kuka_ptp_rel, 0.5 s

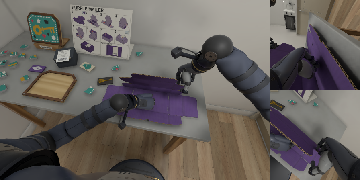R joints 58 35 -53 112 62 -102 54, 470 -113 169, -39 3 -92, 91 17 -37, 28, tips 16 16 107, 17 74 106, 6 43 75, -10 40 66, -22 39 60. L joints 15 27 -47 116 25 -52 -48, 468 17 19, 66 0 -75, -1 100 -1, 0, tips 10 -42 118, 22 -41 122, 5 -51 126, -10 -43 56, -22 -41 51. Torso joints 700. Base. Camera 119 14 601, 58 11 -81, 19 -98 0

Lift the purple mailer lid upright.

R: PTP_REL {A1 2.47, A2 -0.39, A3 -1.69, A4 -2.89, A5 -1.10, A6 2.22, A7 -0.11}
R: GRIP(29.2)
R: SET_index({index_x -0.5, index_y 2.5, index_z 1.5})
L: PTP_REL {A1 -0.07, A2 0.02, A3 -0.03, A4 -0.17, A5 0.01, A6 0.23, A7 -0.08}
L: SET_index({index_x -0.9, index_y 0.0, index_z -0.2})
L: SET_ring({ring_x 0.6, ring_y 1.1, ring_z 2.6})
L: SET_little({little_x 0.5, little_y 0.7, little_z 3.8})
SET_torso({t1 1.2})
